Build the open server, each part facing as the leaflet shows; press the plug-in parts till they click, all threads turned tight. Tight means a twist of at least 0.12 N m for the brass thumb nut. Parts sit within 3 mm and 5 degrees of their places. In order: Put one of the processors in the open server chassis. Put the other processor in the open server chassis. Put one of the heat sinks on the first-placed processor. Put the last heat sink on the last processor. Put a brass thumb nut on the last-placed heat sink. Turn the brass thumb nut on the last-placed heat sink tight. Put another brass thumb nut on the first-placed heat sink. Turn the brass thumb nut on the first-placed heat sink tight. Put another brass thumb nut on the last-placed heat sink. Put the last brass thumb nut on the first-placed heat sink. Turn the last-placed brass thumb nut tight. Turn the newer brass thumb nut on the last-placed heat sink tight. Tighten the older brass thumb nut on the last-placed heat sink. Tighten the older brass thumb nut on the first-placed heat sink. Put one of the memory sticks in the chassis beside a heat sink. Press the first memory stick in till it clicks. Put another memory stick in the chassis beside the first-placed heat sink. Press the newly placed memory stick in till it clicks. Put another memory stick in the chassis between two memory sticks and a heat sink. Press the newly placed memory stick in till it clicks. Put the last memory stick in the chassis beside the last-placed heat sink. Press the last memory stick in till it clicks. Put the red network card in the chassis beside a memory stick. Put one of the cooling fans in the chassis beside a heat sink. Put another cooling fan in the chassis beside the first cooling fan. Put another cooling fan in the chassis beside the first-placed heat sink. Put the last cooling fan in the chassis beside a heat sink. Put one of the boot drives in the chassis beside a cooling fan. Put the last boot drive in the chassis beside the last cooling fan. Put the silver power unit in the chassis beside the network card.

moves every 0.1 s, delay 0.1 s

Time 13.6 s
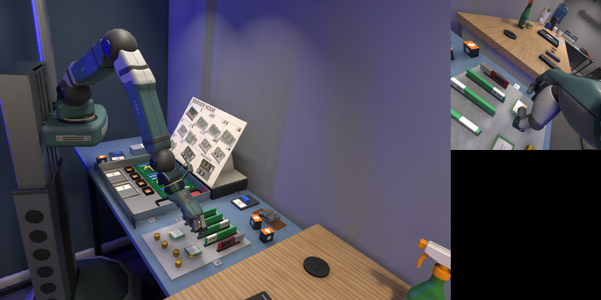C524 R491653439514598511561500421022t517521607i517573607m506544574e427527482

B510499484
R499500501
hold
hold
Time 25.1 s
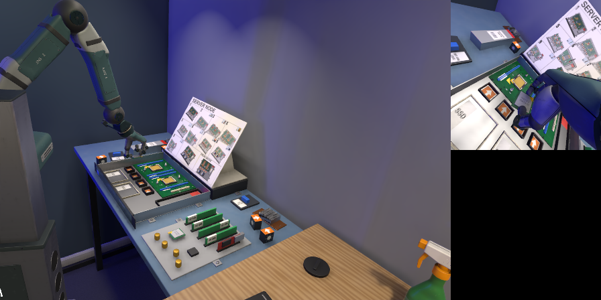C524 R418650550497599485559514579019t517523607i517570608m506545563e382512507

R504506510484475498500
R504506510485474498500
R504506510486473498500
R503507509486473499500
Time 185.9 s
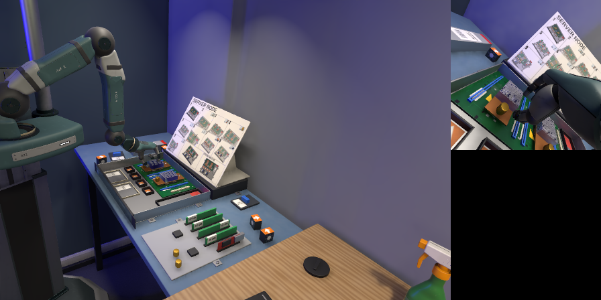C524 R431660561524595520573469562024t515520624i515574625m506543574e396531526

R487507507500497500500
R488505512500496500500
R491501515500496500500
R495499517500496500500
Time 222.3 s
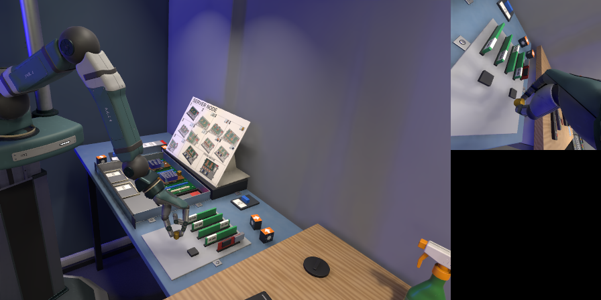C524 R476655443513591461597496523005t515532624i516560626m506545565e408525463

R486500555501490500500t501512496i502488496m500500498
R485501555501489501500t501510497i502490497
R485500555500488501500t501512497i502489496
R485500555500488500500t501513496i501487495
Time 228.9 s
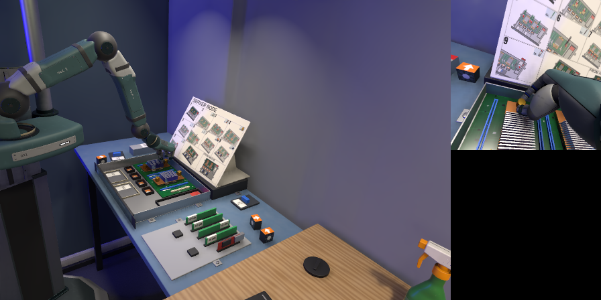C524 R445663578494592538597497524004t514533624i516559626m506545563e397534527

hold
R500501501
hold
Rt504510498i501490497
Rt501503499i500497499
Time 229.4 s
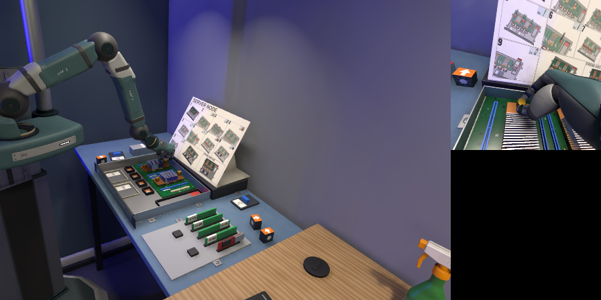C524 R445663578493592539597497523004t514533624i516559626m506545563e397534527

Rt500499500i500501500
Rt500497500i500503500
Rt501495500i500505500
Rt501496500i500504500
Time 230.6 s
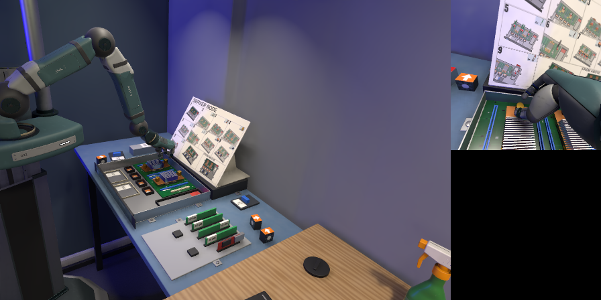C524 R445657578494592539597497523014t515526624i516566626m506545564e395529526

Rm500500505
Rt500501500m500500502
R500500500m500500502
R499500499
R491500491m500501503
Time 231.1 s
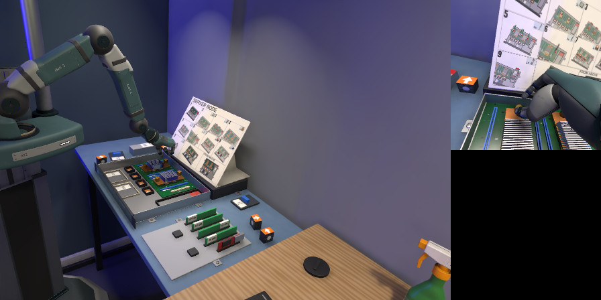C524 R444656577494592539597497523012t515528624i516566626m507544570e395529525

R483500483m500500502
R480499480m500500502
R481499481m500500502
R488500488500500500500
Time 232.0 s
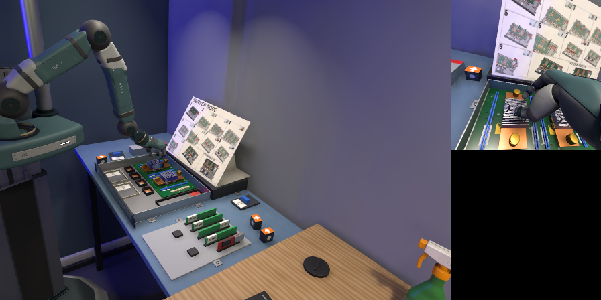C524 R436656569494592539597497523012t515528624i516566626m507544574e393525523

Rt539524492i501539497m498509530
Rt548542477i505562484m496551551
Rt534555461i509558476m497596530
Rt502555456i509536476m500593497
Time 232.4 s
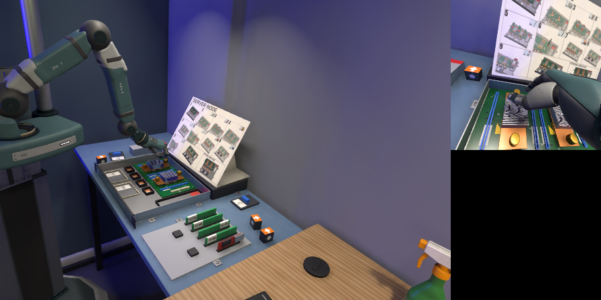C524 R436656569494592539597497523022t562558611i518617618m503573622e393525523

Rt490536471i507516486
Rt495515486i503507493
Rt499500500i498494507m500500499
Rt498484511i491463525m499458518
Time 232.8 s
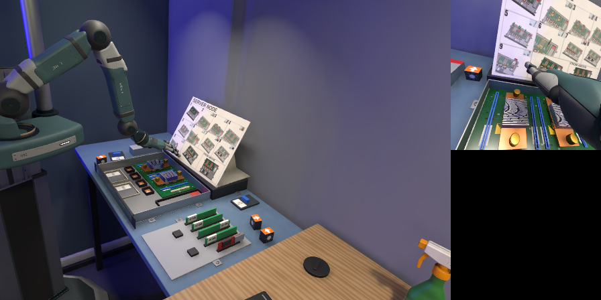C524 R436656569494592539597497523028t561601575i526641599m504648608e393525523

Rt487471514i490431528m500412503
Rt475460507i495425515m502408465
Rt468459495i500445501m503445454
hold
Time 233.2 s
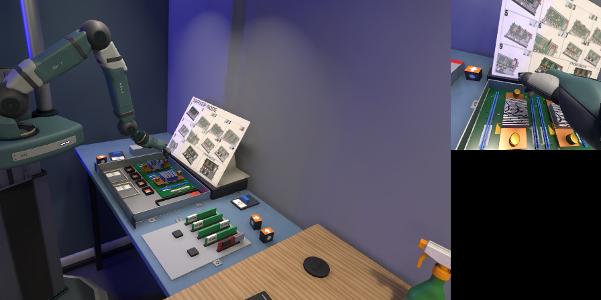C524 R436656569494592539597497523000t541568588i516566628m505550596e393525523

Rt488486495m501497491
Rt494496497i501495499m500499494
Rt497498498i500497499m500500495
R502500504498496496500t497498499i500497499
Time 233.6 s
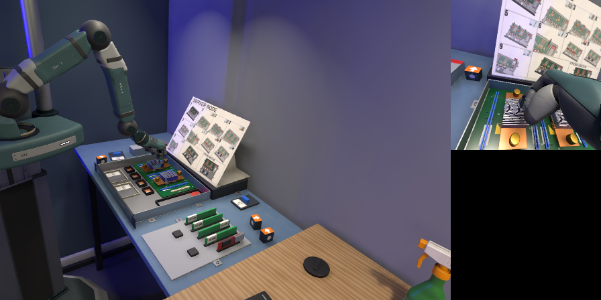C524 R436656569494592539597497523000t523546581i517549625m506544576e393525523

R504501508496491492500
R505502511494488490500
R505502512493487489500
R505502512493487489500
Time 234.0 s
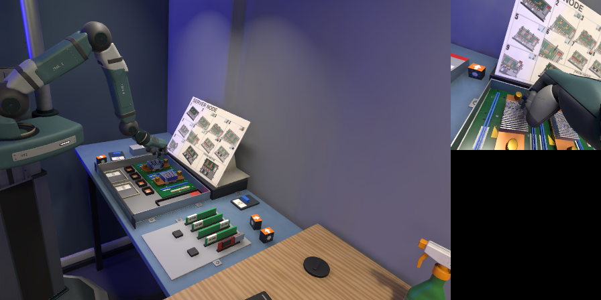C524 R438656573500595532592488537000t521544580i517547624m506544575e394527525

R504502512494487489500
R505502512494487488500
R504503512493487488500
R504502511494488489500
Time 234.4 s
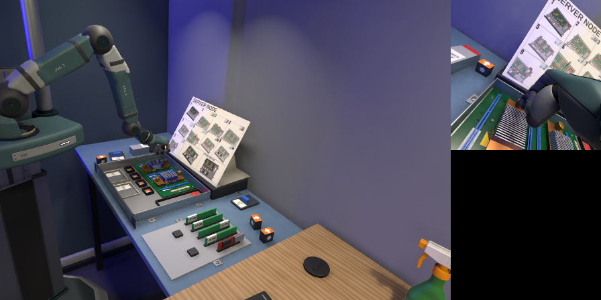C524 R441658577511597522580478556000t521544580i517547624m506544575e394530528

R503502509495490491500
R502501506497494494500
hold
hold
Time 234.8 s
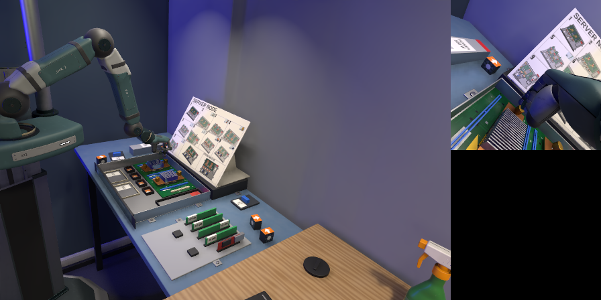C524 R442658580519597518570474566000t521544580i517547624m506544575e394532529

hold
hold
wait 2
R499507502
R499513504
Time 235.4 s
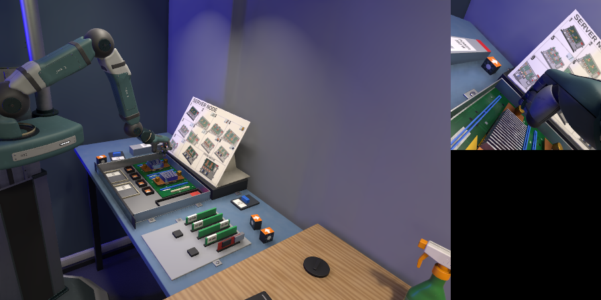C524 R442659581519597518570474566000t521544580i517547624m506544575e394533530

R503512502
R507508496500501500500
R507503492500502500500
R506501491500502500500
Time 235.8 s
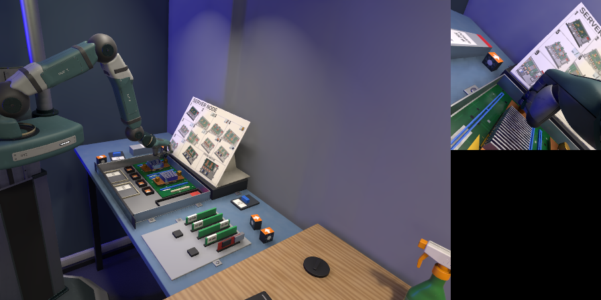C524 R444663581519596518571474566000t521544580i517547624m506544575e396536531

R507501489500502500500i500501500
R508501488500502501500
R505501487499502501500
R500501489i501494498
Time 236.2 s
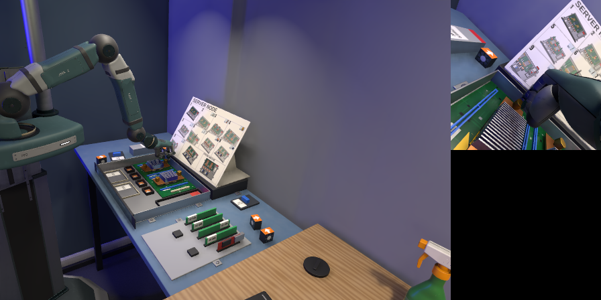C524 R447663577519597517573474563000t521544580i517551626m506544575e397536529

R498497492500501500500i500494498
R497493494
R495488500500499500500i500499500
R493486506500498500500i500499500
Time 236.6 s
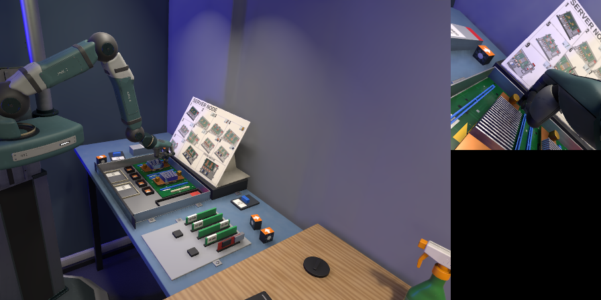C524 R446660575520597517573474563000t521544580i518545624m506544575e397533527

R490492512500497500500i500502501
R489500515500496500500
R492508513
R497513509500498500500
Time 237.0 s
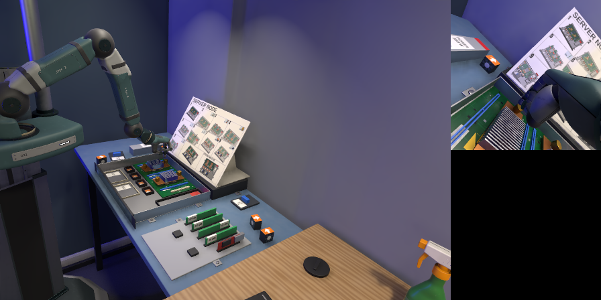C524 R442660580519597518570474566000t521544580i518547624m506544575e394533530

R503511503500500500500
R506508496500502500500
R507503493
R506501491500502500500
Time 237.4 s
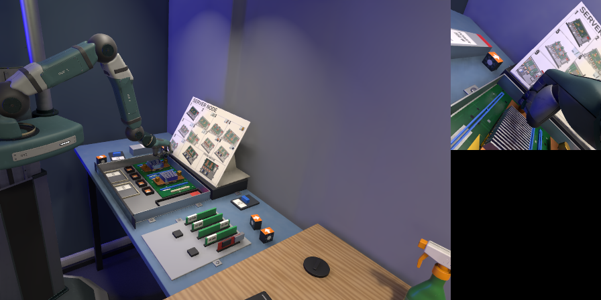C524 R444663581519597518571474565000t521544580i518548625m506544575e396536531

R507501489500502500500i499500500
R507501489500502500500
R504501489i500495499
R501500490500502500500i501495498
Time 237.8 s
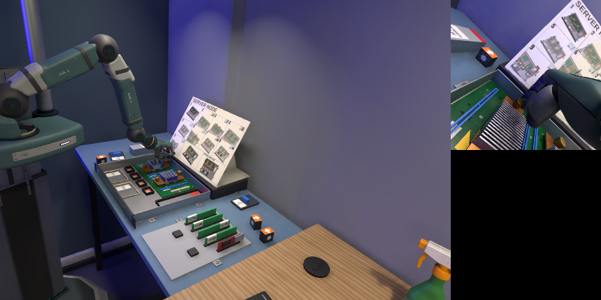C524 R447663577520596517573474563000t521544580i516553626m506544575e397536529

R499496492i501493498
R498492494i501494498
R496488499499499500500i500496499
R493486506500498500500
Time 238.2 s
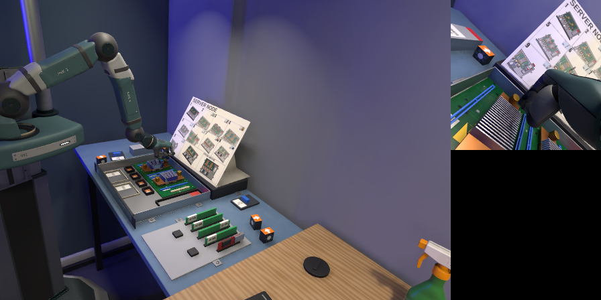C524 R446660575520597517573474563000t521544580i518546624m506544575e397533527

R490492512500497500500i500501500
R489500515500496500500
R492508514
R496513509500498501500
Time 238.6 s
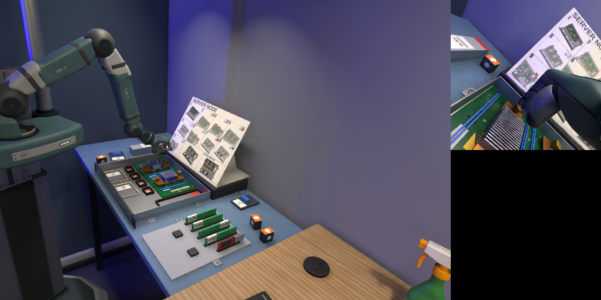C524 R442660581519597518570474566000t521544580i518545624m506544575e394533530

R502511502500500500500
R507508496500501500500
R508503493500502500500
R507502491500502500500
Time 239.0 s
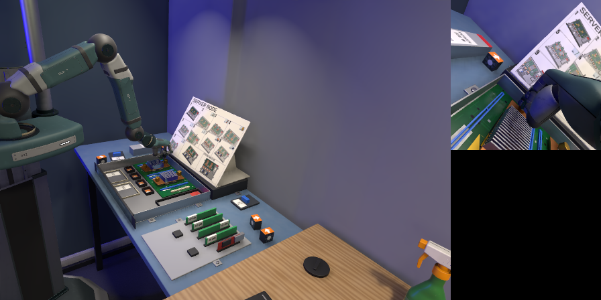C524 R443663581519597518571474566000t521544580i518544623m506544575e396536531

R508502489500502500500
R510501487500503500500i499503501
R510501484i499504501
R510501481499503500500i499504501
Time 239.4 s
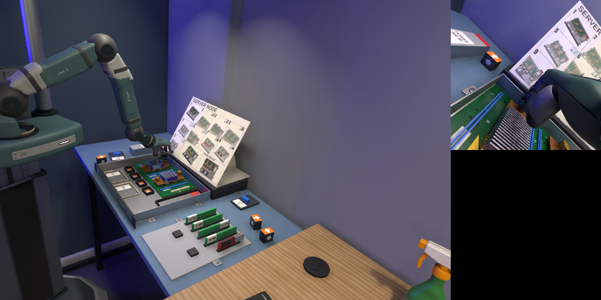C524 R447663577520596517573474563000t521544580i517552626m506544575e397536529

R503498484i499498499
R496492495i499500500
R493488505500499500500i500501500
R493487508500498500500
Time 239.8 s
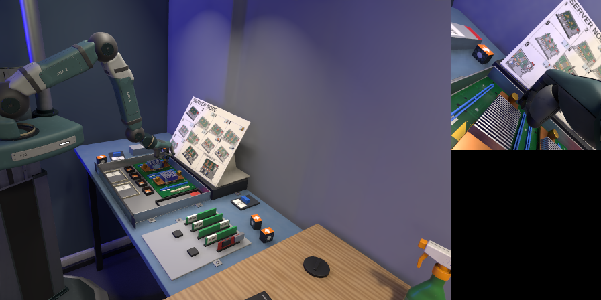C524 R446660576520597517573474563000t521544580i517546624m506544575e397533527

R490492511500497500500
R488499515500496500500
R491508514500497500500i500502501
R497513509500498500500
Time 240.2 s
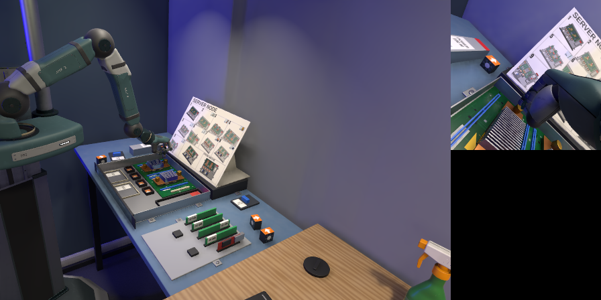C524 R442660581519597518570474566000t521544580i518546624m506544575e394533530

R504511502500500500500
R507508495500502500500
R507504492
R506501491500502500500
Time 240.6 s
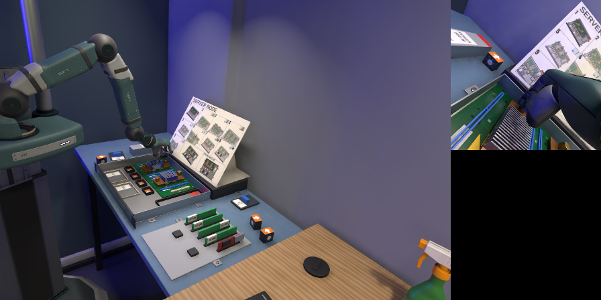C524 R444663580519597518571474565000t521544580i518550625m506544575e396536531

R507501490500502500500
R507501489500502500500
R505501488500502500500i500495498
R501500489i500494498
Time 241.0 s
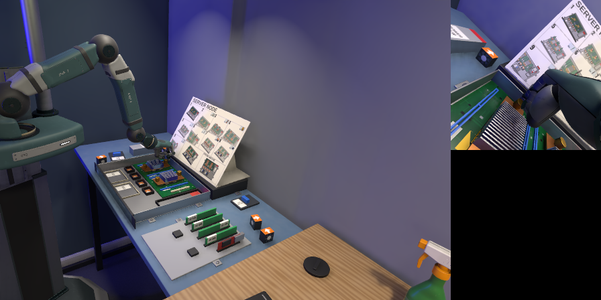C524 R447663577520596517573473563000t521544580i517553626m506544575e398536529

R499496492499501500500i500493498
R498492494
R495488499500500500500i500496499
R493487506500498500500i500499499
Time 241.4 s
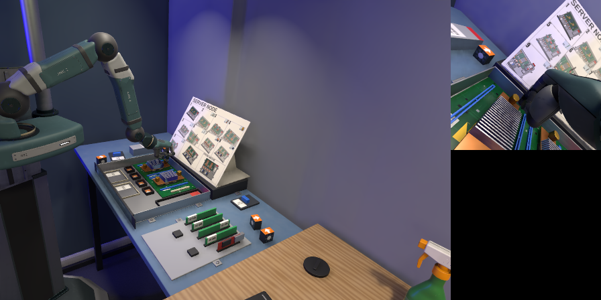C524 R446660575520597517573474563000t521544580i517546624m506544575e397533527

R490492512500497500500i500501500
R489499515500497500500i499503501
R492508514500497500500
R496514510
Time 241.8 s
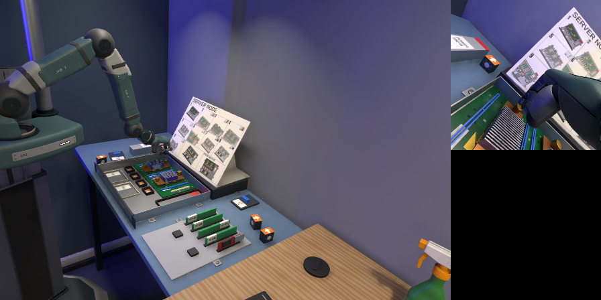C524 R442660580519597518570474566000t521544580i517548624m506544575e394533530

R503512502500500500500
R507507496500502500500
R507503493
R506501491500502500500i500501500
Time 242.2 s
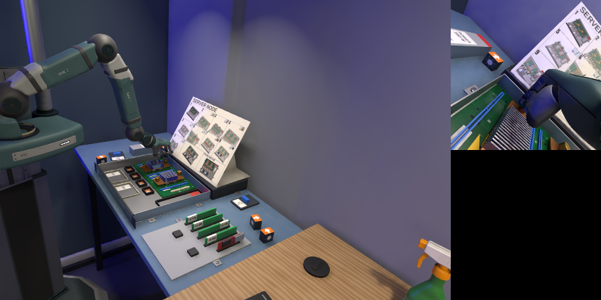C524 R444663581520596518571474565000t521544580i517550625m506544575e396536531

R507501489500502500500i500501500
R506501489500502501500i500498500
R504501490500502501500i501494499
R502500490
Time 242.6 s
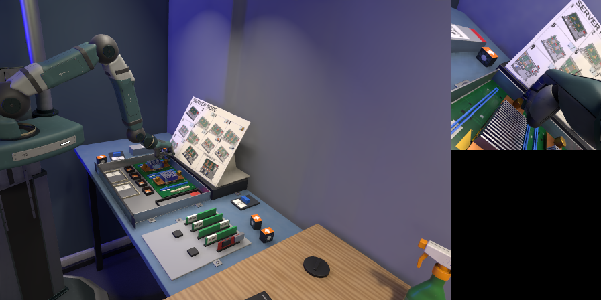C524 R446663577519597517573474563000t521544580i516554626m506544575e397536529

R500496492500501500500
R498492494i501492497
R496488500500499500500i501494498
R493486506500498500500
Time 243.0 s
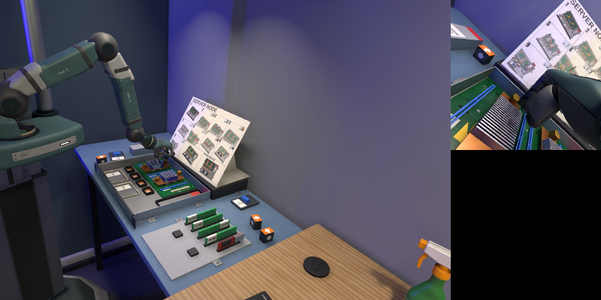C524 R446660575520597517574474563000t521544580i518545623m506544575e397533528

R490492512500497500500i500501500
R489498514500496500500i499502501
R493501510
hold
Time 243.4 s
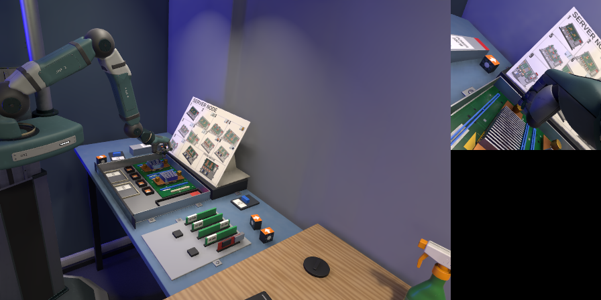C524 R442659580519597518571474566000t521544580i518545624m506544575e394532529

Ri500502501
hold
R499501501
R499507504500499500500
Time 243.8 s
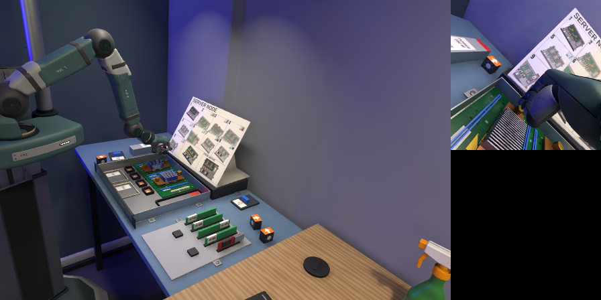C524 R442659580519597518571474566000t521544580i518547624m506544575e394532530

R500512505
R503512502500500500500
R506508496500501500500
R507503493500502500500
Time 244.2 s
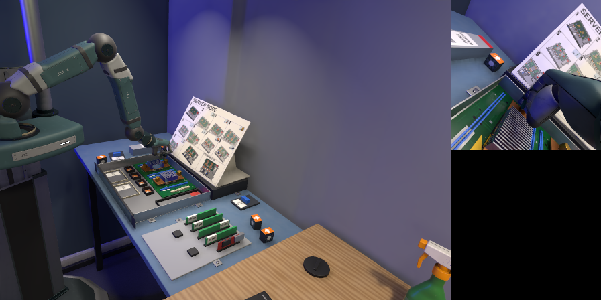C524 R443663581519597518571474566000t521544580i518547624m506544575e396536531

R507501491500502500500
R507501489500502500500
R506501489500502500500i500496499
R503500489500502500500i500496499
